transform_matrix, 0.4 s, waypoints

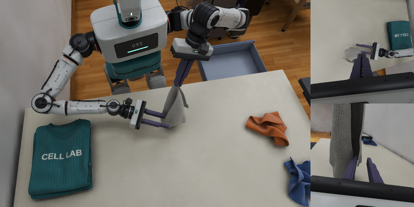R 477 25 925, 53 83 -17, 85 -53 0, 32. L 439 74 1185, 20 -35 -92, -21 -93 31, 3. Base. Camera 830 -144 1871, -44 14 -89, 34 94 -2
right matrix: 0.096 0.845 0.526 0.477 0.147 -0.535 0.832 0.025 0.985 -0.002 -0.175 0.925; gripper: 0.032
left matrix: 0.958 -0.207 0.196 0.439 -0.130 -0.928 -0.348 0.074 0.254 0.308 -0.917 1.185; gripper: 0.003
base: 0.000 0.000 0.000

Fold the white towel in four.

right matrix: 0.096 0.845 0.527 0.480 0.147 -0.535 0.832 0.031 0.984 -0.002 -0.176 0.923
left matrix: 0.958 -0.209 0.196 0.439 -0.131 -0.928 -0.349 0.074 0.255 0.308 -0.917 1.185; gripper: 0.000
